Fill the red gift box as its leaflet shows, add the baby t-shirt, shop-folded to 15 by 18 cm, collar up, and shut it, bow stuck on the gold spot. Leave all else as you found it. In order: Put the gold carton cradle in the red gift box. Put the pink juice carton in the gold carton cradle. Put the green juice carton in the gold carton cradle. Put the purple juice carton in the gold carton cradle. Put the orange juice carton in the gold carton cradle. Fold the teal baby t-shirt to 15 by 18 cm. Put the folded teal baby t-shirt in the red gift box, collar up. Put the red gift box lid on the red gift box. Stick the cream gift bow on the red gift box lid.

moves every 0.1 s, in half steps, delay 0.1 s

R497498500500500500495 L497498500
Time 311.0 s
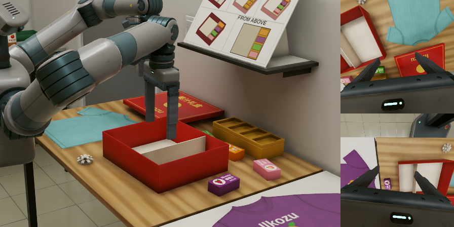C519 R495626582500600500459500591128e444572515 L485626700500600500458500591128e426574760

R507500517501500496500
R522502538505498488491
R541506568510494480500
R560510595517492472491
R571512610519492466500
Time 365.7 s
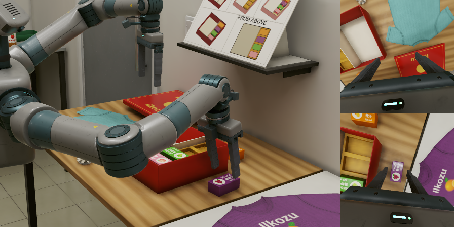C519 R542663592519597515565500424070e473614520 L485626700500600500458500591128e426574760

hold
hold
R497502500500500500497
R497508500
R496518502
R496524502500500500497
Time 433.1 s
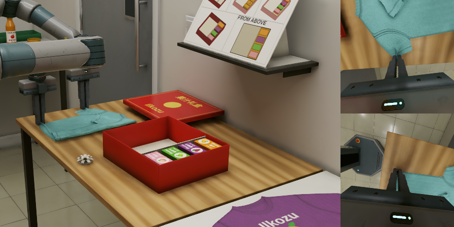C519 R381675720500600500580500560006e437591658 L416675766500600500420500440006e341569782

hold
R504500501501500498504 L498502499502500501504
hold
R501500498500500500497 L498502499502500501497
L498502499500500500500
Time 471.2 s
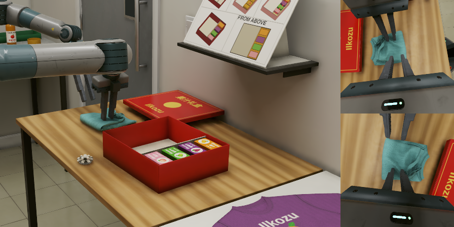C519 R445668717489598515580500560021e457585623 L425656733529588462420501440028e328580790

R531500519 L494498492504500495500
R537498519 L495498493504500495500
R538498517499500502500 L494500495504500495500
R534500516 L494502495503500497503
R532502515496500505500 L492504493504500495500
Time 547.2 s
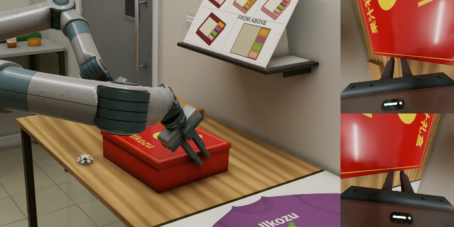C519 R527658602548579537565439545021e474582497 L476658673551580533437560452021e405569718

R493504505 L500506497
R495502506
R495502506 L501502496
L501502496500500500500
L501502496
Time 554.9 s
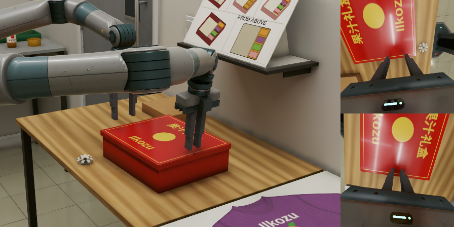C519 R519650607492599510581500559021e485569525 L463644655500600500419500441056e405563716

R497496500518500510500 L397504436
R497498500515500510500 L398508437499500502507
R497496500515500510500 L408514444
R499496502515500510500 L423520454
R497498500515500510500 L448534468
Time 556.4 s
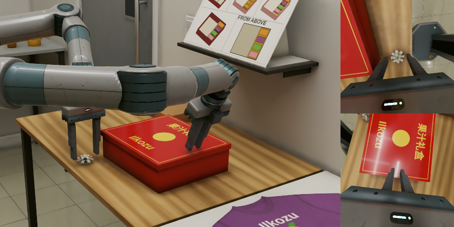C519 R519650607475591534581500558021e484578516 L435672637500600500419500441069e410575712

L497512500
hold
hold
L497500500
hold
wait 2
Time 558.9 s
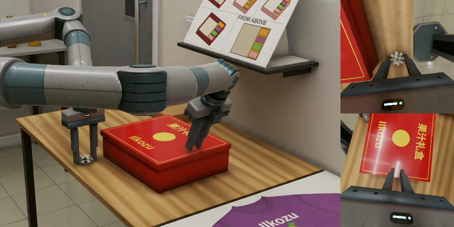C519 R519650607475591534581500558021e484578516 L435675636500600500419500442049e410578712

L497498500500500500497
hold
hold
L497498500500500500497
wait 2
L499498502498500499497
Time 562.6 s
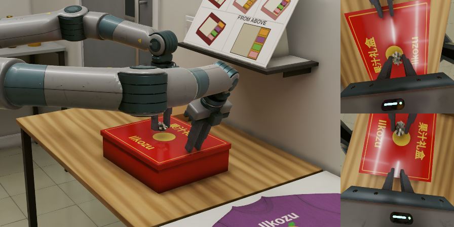C519 R519651607475591534581500558021e484578516 L496646635499600500419499442035e423572679

L509526502
R496500502 L502524501
R496500502 L498520499
L497514500
L497512500
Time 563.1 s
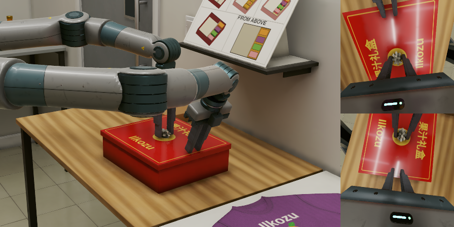C519 R518651607476591534581500558021e484578516 L498651635500600500419500442035e424576677

L496510502
hold
R499500502
hold
hold
hold
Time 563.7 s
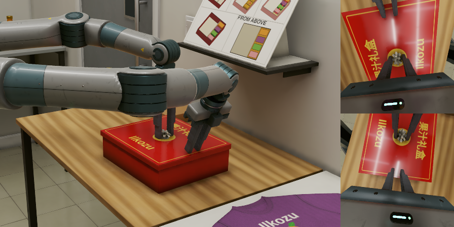C519 R518652607475591534581500559021e484578517 L498652635500600500419500442035e424577677

L496506502500500500505
hold
hold
hold
L497502500500500500506
hold
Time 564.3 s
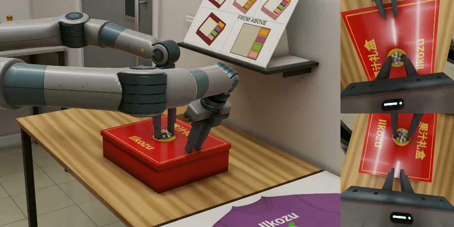C519 R518652607475591534581500559021e484578517 L498653635500600500419500441046e424577677

L496498499
hold
L496496499
hold
hold
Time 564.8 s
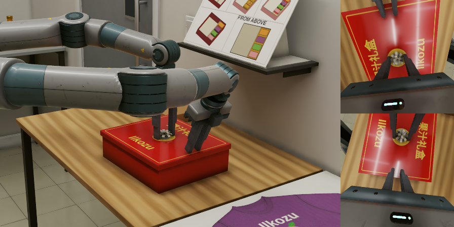C519 R518651607475591534581500559021e484578517 L498653635500600500419500442046e424577677

hold
L497496503
L497494503
L496492502
L497492500
L497492500
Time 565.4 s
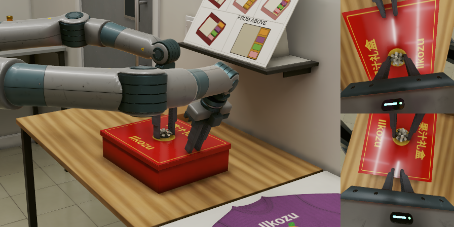C519 R518651607475591534581500559021e484578517 L498652635500600500419500442046e424576677

L497490500
hold
L497492500
hold
hold
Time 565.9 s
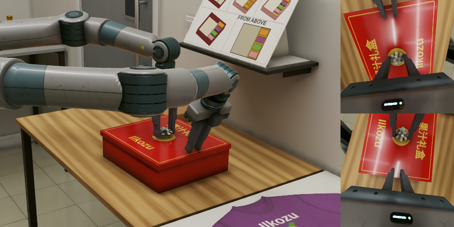C519 R518651607475591534581500559021e484578517 L498651635500600500419500442046e424575677

hold
L496490502
L496484502
L496478502
L496482502
L496496502
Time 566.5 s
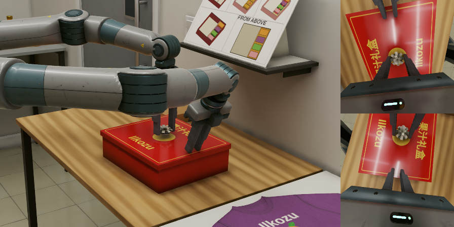C519 R518651607475591534581500559021e484578517 L498648635500600500419500442046e424574677

L496512502
L496522502
L497522500
L497518500
L499514502500500500507
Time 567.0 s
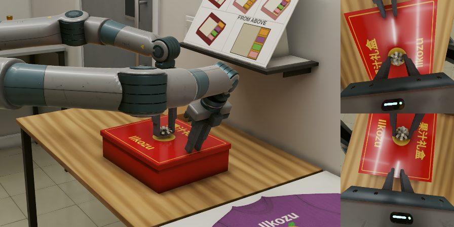C519 R518651607475591534581500559021e484578517 L498651635500600500419500442046e424575677

hold
hold
L497500500
L497498500500500500507
hold
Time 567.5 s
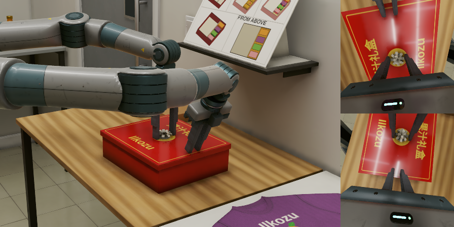C519 R518651607475591534581500559021e484578517 L498653635500600500419500442061e424577677

L496494502
L496486502
L496476502
L497468500
L497466500500500500497
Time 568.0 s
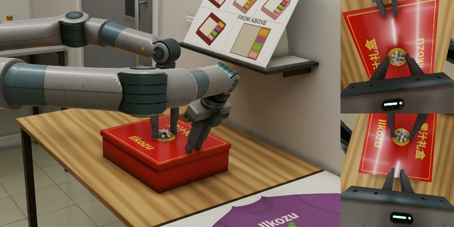C519 R518651607475591534581500559021e484578517 L498651635500600500419500442060e424576677

L497472500
L497480500500500500497
hold
L496494502498500499497
hold
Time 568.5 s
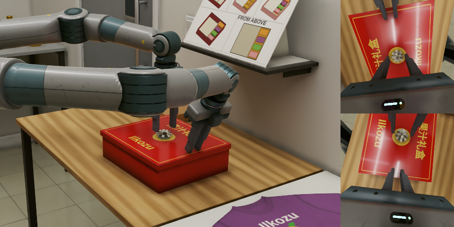C519 R518651607475591534581500559021e484578517 L498646635500600500419500442051e424573677

L496498502500500500497
L497500500
L497500500500500500497
L497500500
L496500502501500498497
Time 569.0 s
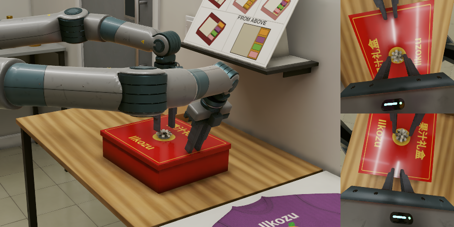C519 R518651607475591534581500559021e484578517 L498646635500600500419500442045e423573677

hold
L497498500500500500497
hold
L497498500500500500497
hold
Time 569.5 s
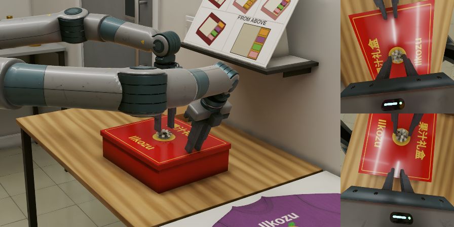C519 R518651607475591534581500559021e484578517 L498646635500600500419500442039e424573677

L496498502500500500497
hold
L497498500500500500497
L497498500
L497498500500500500497
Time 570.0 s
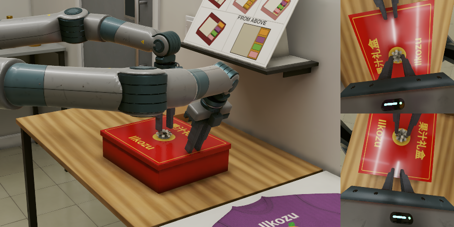C519 R518651607475591534581500559021e484578517 L498646635500600500419500442030e424573677

hold
L496498502498500499497
hold
L496498502500500500497
L497498500
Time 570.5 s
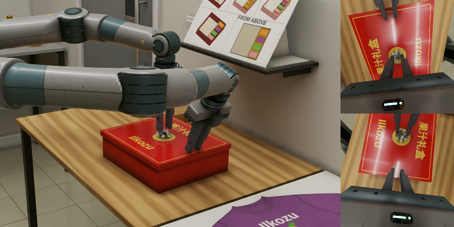C519 R518651607475591534581500559021e484578517 L498646635500600500419500442021e423573677

L497500500500500500497
L497502500
L496502502500500500497
L496502502
L496502502500500500497
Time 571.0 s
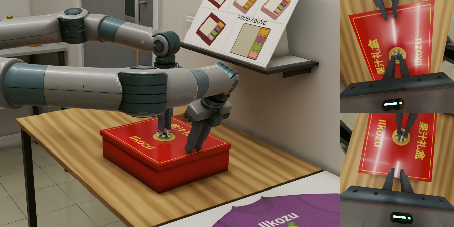C519 R518652607475591534581500559021e484578517 L498646635500600500419500442015e424573677

hold
hold
L497504500
hold
L497506500
hold
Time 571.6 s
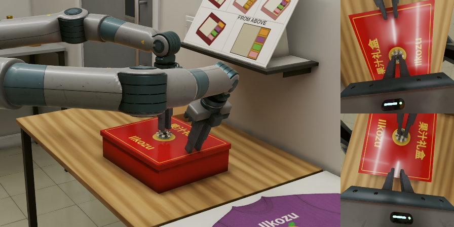C519 R518652607475591534581500559021e484578517 L498646635500600500419500442012e424573677

L496508502
L496510502
hold
L497512500
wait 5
L497506500
L497502500500500500508
L497496500
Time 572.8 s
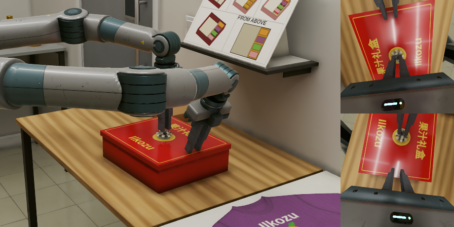C519 R518652607475591534581500559021e484579517 L498646635500600500419500442012e424573677

L496490502500500500528
L496488502
L496490502500500500516
hold
L497502500
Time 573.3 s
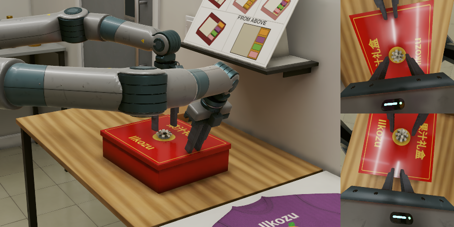C519 R518651607475591534581500559021e484578517 L498645635500600500419500442063e423573677

L497508500
L497514500
L497520500
L497526500
L496526502
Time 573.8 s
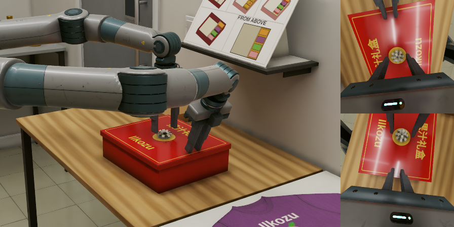C519 R518651607475591534581500559021e484578517 L498648635499600500419500442063e424575677

L496522502
L496514502
hold
hold
hold
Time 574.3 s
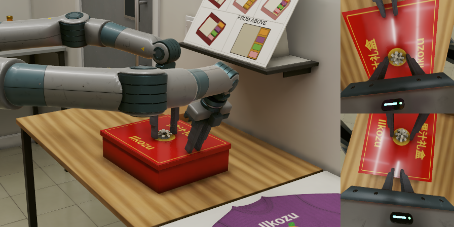C519 R518651607475591534581500559021e484578517 L498652635499600500419500442063e424576677

L497498500498500499497
L497498500498500499496
hold
L497498500500500500497
hold
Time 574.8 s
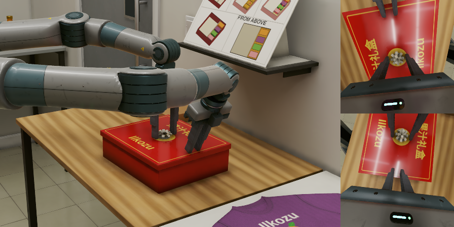C519 R518651607475591534581500559021e484578517 L498652635500600499419500442056e424576677

L497498500501500498497
hold
L496498502500500500497
hold
hold
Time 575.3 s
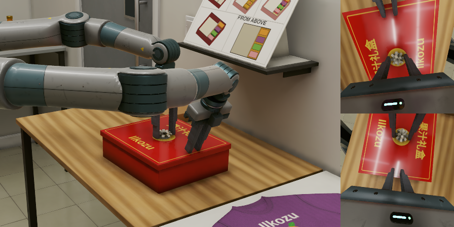C519 R518651607475591534581500559021e484578517 L498652635500600500419500442050e424576677

hold
L497496500
L497494500
L497492500
L497492500
L496492502
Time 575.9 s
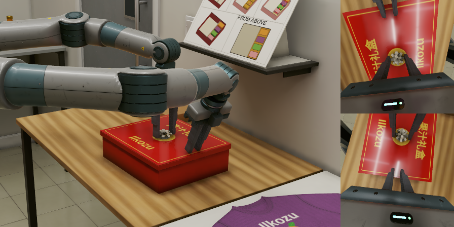C519 R518651607475591534581500559021e484578517 L498651635500600500419500442050e424576677

L496490502
hold
L497492500
hold
hold
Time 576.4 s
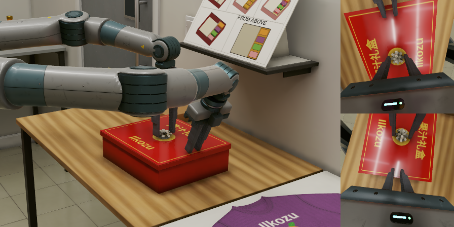C519 R518651607475591534581500559021e484578517 L498650635500600500419500442050e424575677

hold
L496498502500500500497
L496498502500500500496
hold
hold
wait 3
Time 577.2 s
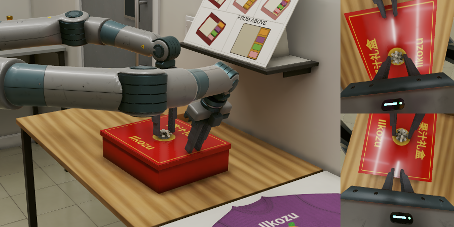C519 R519651607475591534581500559021e484578517 L498650635500600500419500442046e424575677

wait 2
L497496500
L497494500
L497492500
L497492500
L497492500501500498497
L497494500501500498509
L496494502
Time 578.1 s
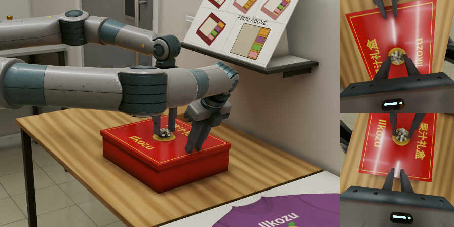C519 R519651607475591534581500559021e484578517 L498649635500600500419500442046e424575677

L496496502500500500497
L496496502500500500509
L497498500
hold
hold
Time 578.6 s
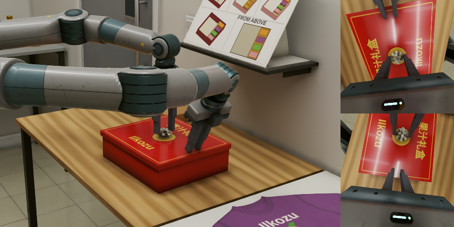C519 R519651607475591534581500559021e484578517 L498648635500600500419500442045e424574677

hold
hold
L496490502
L496482502
L496478502
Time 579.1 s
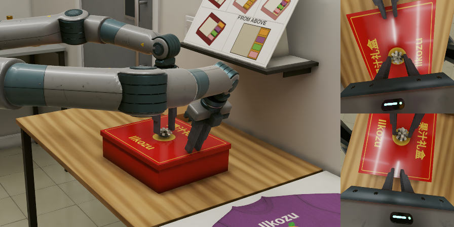C519 R519651607475591534581500559021e484578517 L498647635500600501419500442045e424574677

L497482500
L497494500
L497508500
L497518500
L497520500
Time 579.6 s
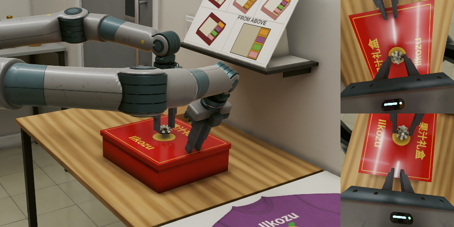C519 R519651607475591534581500559021e484578517 L498647635500600501419500442045e424573677

L497518500
L496512502
L496508502
hold
hold
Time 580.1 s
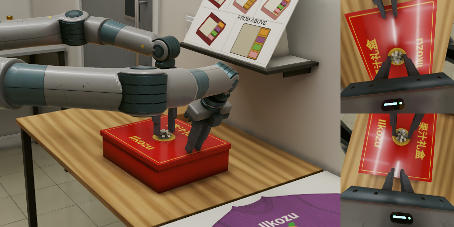C519 R519651607475591534581500559021e484578517 L498650635500600500419500442045e424575677

hold
L496500502500500500506
hold
hold
hold
L497496500498500499506
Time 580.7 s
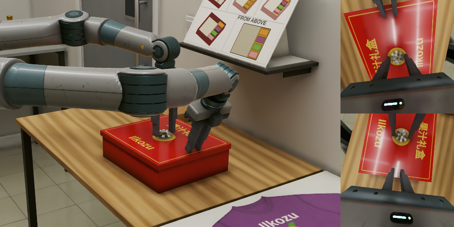C519 R519652607475591534581500559021e484578517 L498650635500600500419500442051e424575677

hold
L499496502
L497498500500500500500
L497494500
L497488500
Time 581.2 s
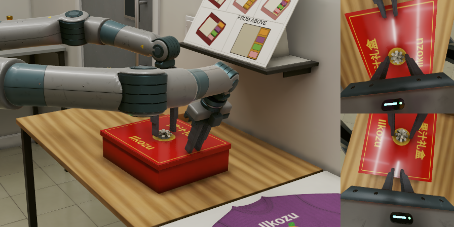C519 R519651607475591534581500559021e484578517 L498650635500600500419500442057e424575678

L497478500
L497470500
L496470502500500500497
L496480502
L496490502500500500497
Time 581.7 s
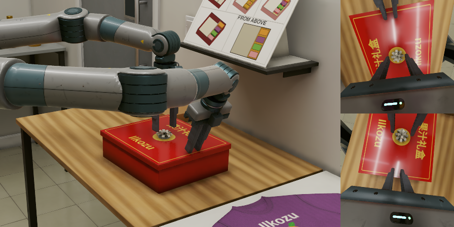C519 R519651607475591534581500559021e484578517 L498645635500600500419500442054e423573677

L497498500500500500497
L497502500500500500497
L497506500500500500497
L497508500500500500497
L496508502500500500497
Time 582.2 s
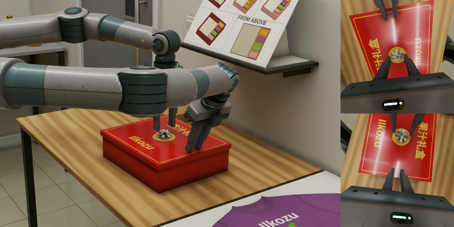C519 R519651607475591534581500559021e484578517 L498645635500600500419500442047e423573677

L496508502500500500497
L496508502500500500497
L497506500500500500497
L497504500500500500497
L497504500500500500497
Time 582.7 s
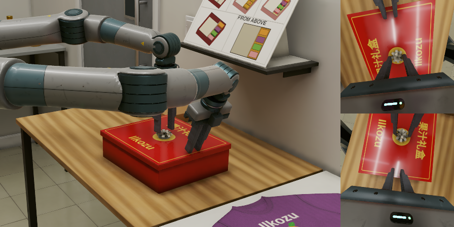C519 R519651607475591534581500559021e484578517 L498647635500600500419500442039e424574677

L497502500498500499497
hold
L496502502500500500497
hold
hold
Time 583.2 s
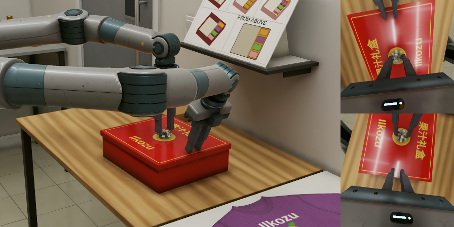C519 R519652607476591534581500559021e484578517 L498648635500600500419500442035e424574677

L497502500500500500497
hold
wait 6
L496502502500500500494
hold
hold
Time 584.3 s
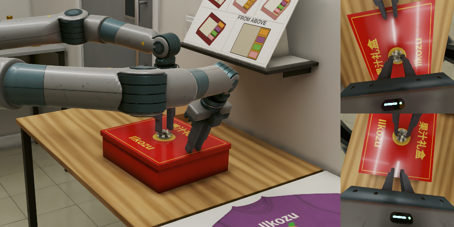C519 R519652607476591534581500558021e484578517 L498647635500600500419500442031e424574677

hold
L497504500500500500509
L497500500
L497494500
L496480502
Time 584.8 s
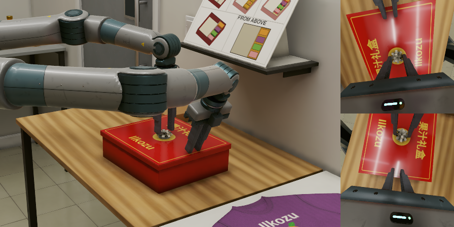C519 R519652607475591534581500558021e484578517 L498648635500600500419500442040e424574677

L496480502500500500494
L496484502
L497492500500500500494
hold
L497498500498500499495
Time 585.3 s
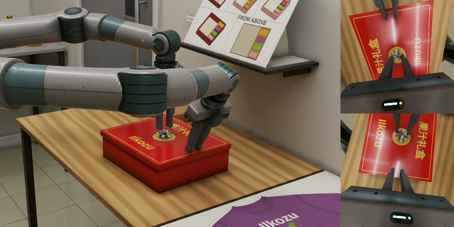C519 R519651607475591534581500558021e484578517 L498645635500600500419500442028e424573677

hold
L497498503500500500494
hold
L497498500500500500495
hold
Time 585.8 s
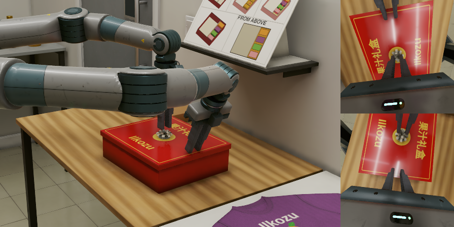C519 R519651607475591534581500558021e484578517 L498645635500600500419500442012e424573677

L496498502
hold
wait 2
L497500500
L497502500
L497506500
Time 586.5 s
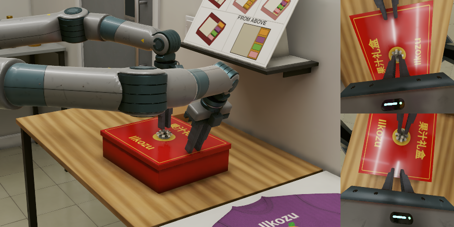C519 R519651607475591534581500558021e484578517 L498645635500600500419500442012e423573677

L496508502
L496508502
L496508502
L496508502
L497512500
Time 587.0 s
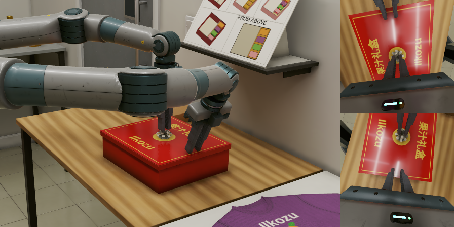C519 R519652607476591534581500558021e484578517 L498646635500600500419500442012e423573677

L497514500
L497516500
L497518500
L497522500
hold
L497524500
L497526500
hold
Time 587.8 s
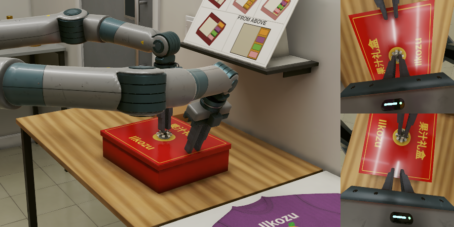C519 R518652607476591534581500559021e484579517 L498646635500600500419500441012e424574677

hold
hold
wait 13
L496520499
L496512499
L496504499
